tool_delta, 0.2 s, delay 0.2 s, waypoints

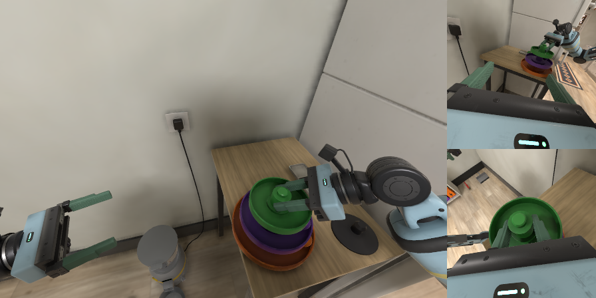R 139 358 246, -76 60 24, 30 0 95, 43. L -243 338 183, 86 7 50, 50 0 -86, 110. Base. Camera 499, 0 64 77, 100 0 0

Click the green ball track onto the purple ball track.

R492501506500500500491 L500501500500500500500 B500500500
